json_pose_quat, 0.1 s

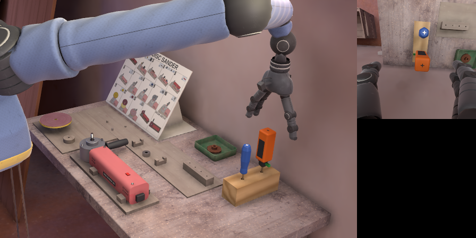R 818 -509 259, 0 0 -100, 17 99 -1, 152, tips 0 -92 177, 15 91 178, -15 91 178. Base. Camera -508 -1361 1026, 65 62 -45, 71 -71 5
{"arm": {"position": [0.818, -0.509, 0.259], "rotation": [0.001, -0.085, -0.996, 0.002], "gripper": 0.152, "thumb": [0.000, -0.092, 0.177], "index": [0.015, 0.091, 0.178], "middle": [-0.015, 0.091, 0.178]}, "base": [0.000, 0.000, 0.000]}

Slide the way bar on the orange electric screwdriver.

{"arm": {"position": [0.803, -0.555, 0.259], "rotation": [0.002, -0.089, -0.996, 0.002], "thumb": [0.000, -0.092, 0.176], "middle": [-0.015, 0.090, 0.178]}, "base": [0.000, 0.000, 0.001]}
